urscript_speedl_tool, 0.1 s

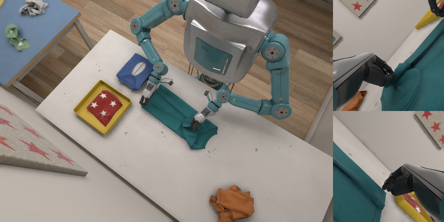R -174 1157 472, -29 88 -37, -48 -47 -74, 0, tips 14 57 118, 22 44 121, 3 53 125. L 102 1140 327, -29 88 -37, 67 46 58, 0, tips 16 -48 121, 23 -57 126, 4 -52 124. Base. Camera 1196, -4 94 35, 100 5 0

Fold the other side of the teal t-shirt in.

speedl(in_tool([0.001, -0.003, 0.004, 0.04, 0.00, 0.00]), a=5) # right
rq_move(255) # right
set_thumb([-0.014, -0.059, 0.036]) # right
set_index([0.011, 0.040, 0.025]) # right
set_middle([-0.003, 0.020, 0.013]) # right
speedl(in_tool([0.000, 0.000, 0.000, 0.00, 0.00, 0.00]), a=5) # left
rq_move(255) # left
set_thumb([0.000, 0.000, 0.000]) # left
set_index([0.000, 0.000, 0.000]) # left
set_middle([0.000, 0.000, 0.000]) # left
set_base([0.000, 0.000, 0.00])
